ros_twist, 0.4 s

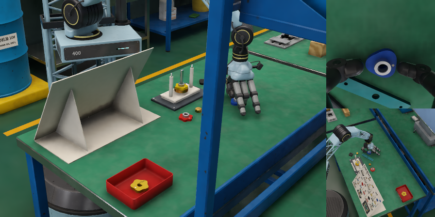R 569 502 859, 2 0 -100, 100 -6 2, 50, tips 0 -38 160, 30 125 157, 0 36 162, -30 125 157. Base. Camera 1905 -309 1640, -83 31 -47, 34 94 2

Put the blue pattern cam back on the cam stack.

twist: {linear: {x: 0.000, y: 0.000, z: 0.000}, angular: {x: 0.00, y: 0.00, z: 0.00}}
gripper: {position: 0.037}
thumb: {thumb_x: 0.000, thumb_y: 0.010, thumb_z: -0.002}
index: {index_x: 0.000, index_y: 0.000, index_z: 0.000}
middle: {middle_x: 0.000, middle_y: -0.021, middle_z: -0.002}
ring: {ring_x: 0.000, ring_y: 0.000, ring_z: 0.000}
cmd_vel: {linear: {x: 0.000, y: 0.000}, angular: {z: 0.000}}
